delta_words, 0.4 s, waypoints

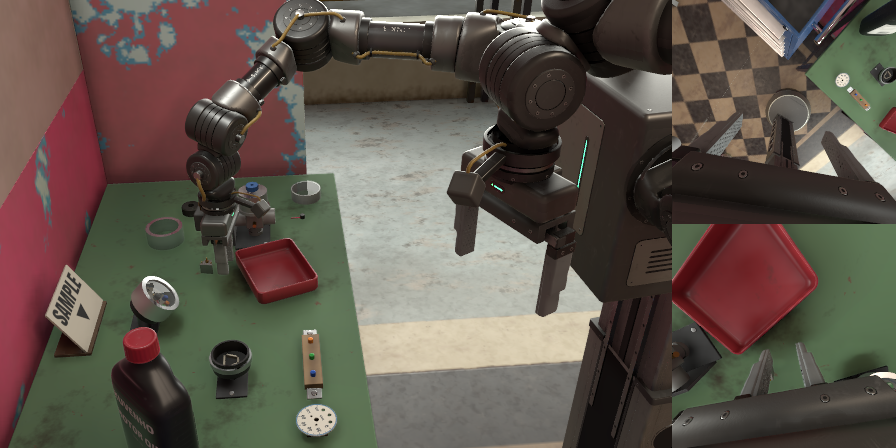R -221 806 1128, 0 100 0, -8 0 -100, 34. L 167 444 600, 0 100 0, -53 0 85, 110. Base. Camera 862, -1 54 84, 100 1 0

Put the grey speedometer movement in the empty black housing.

R left 41 up 13 away 42 cw 3 L right 0 B500500500
